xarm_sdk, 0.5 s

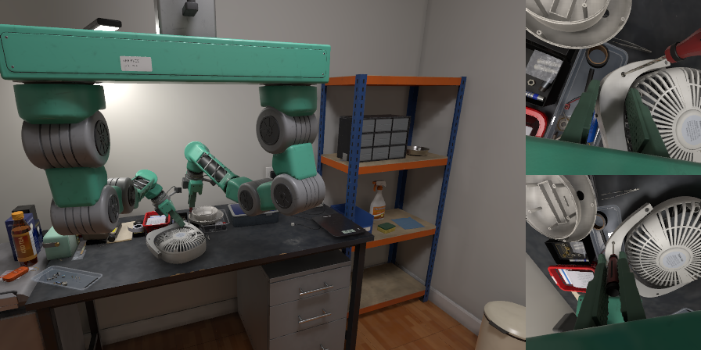R 513 -50 160, 24 12 -96, -97 -1 -24, 14. L 543 -13 72, -1 -54 -84, -100 -4 4, 36. Base. Camera -687 95 623, 90 -35 -27, -36 -93 0
right.set_servo_cartesian([513.3, -50.3, 159.9, -166.0, 6.6, -87.6])
right.set_gripper_position(113)
left.set_servo_cartesian([543.4, -12.7, 71.5, 177.2, -32.7, -86.0])
left.set_gripper_position(291)
base.move(0.0, 0.0, 0.0)

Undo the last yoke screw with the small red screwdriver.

right.set_servo_cartesian([513.3, -49.5, 156.8, -168.4, -10.8, -18.9])
right.set_gripper_position(1)
left.set_servo_cartesian([542.6, -13.3, 72.7, 176.9, -32.9, -86.0])
left.set_gripper_position(268)
base.move(0.0, 0.1, 0.0)
